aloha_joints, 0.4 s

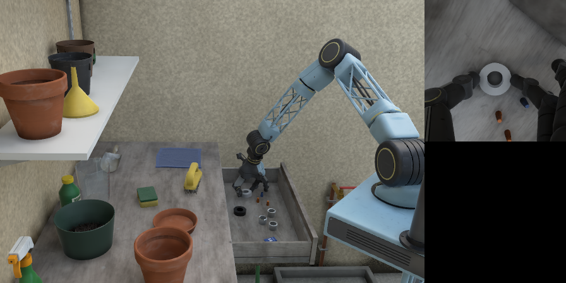R joints 38 63 33 104 90 -28 -17, 747 -171 28, 24 -10 -96, -24 -97 4, 46, tips 0 -36 176, 30 95 176, 0 33 178, -30 95 176. Torso joints 552. Camera -246 1177 993, 61 -68 -40, -74 -68 2
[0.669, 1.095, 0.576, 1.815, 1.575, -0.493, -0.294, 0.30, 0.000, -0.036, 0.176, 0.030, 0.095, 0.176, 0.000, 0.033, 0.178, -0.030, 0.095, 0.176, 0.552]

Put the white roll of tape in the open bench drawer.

[0.666, 1.098, 0.573, 1.813, 1.571, -0.492, -0.288, 0.21, 0.000, -0.026, 0.174, 0.030, 0.095, 0.176, 0.000, 0.018, 0.174, -0.030, 0.095, 0.176, 0.552]
